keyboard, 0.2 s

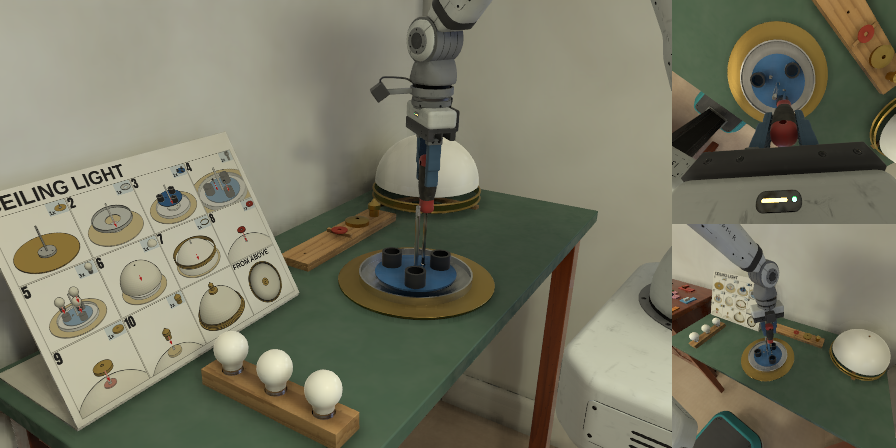R 152 307 999, -1 100 0, -21 0 98, 31. Base. Camera 497, 0 37 93, 100 1 0

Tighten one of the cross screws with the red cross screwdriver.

> a1 w1 e25 x10
